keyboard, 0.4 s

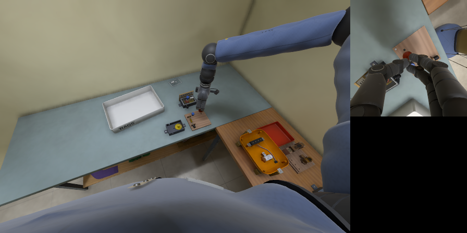R 170 689 530, 1 100 -9, -29 -8 -95, 0, tips 0 -10 176, 15 10 178, -15 5 176. Base. Head 3 57. Camera 1611, 0 84 55, 100 0 0

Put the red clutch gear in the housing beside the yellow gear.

> a67 r10 s42 k1 q9
